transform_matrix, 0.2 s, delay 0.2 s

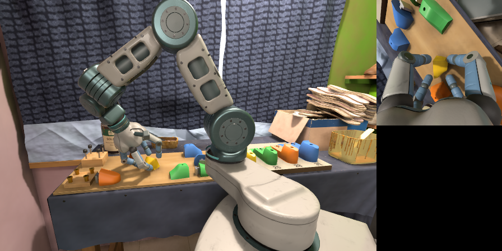R 474 -69 50, -13 -51 -85, 71 54 -44, 56, tips 0 -38 158, 38 0 157, 0 38 157, -37 0 157. Base. Camera 55 339 324, 51 -82 -25, -85 -53 1
matrix: -0.690 0.712 -0.135 0.474 0.662 0.545 -0.514 -0.069 -0.292 -0.444 -0.847 0.050; gripper: 0.056; thumb: 0.000 -0.038 0.158; index: 0.038 0.000 0.157; middle: 0.000 0.038 0.157; ring: -0.037 0.000 0.157
base: 0.000 0.000 0.000

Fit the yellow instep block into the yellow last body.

matrix: -0.690 0.711 -0.134 0.472 0.662 0.546 -0.513 -0.074 -0.292 -0.442 -0.848 0.042; gripper: 0.057; index: 0.038 0.000 0.158; middle: 0.000 0.037 0.157; ring: -0.038 0.000 0.157
